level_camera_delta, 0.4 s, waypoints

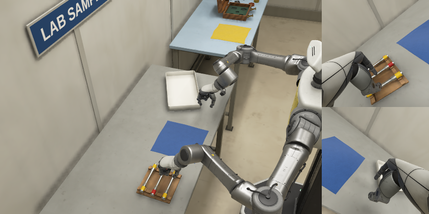R 196 1188 1371, 0 100 0, -92 0 40, 27, tips 14 21 134, 16 81 135, 7 47 80, -11 43 71. L -18 1212 915, 1 100 0, 92 0 -39, 15, tips 15 -27 133, 16 -70 135, 7 -47 80, -11 -43 71. Base. Camera 1305, -3 66 75, 100 5 0

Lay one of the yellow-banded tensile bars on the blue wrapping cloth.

R499505496500500500501t500500500i500500500m500500500r500500501 L498538490500500500499t500498501i500498500m500500501r501500500 B500500500
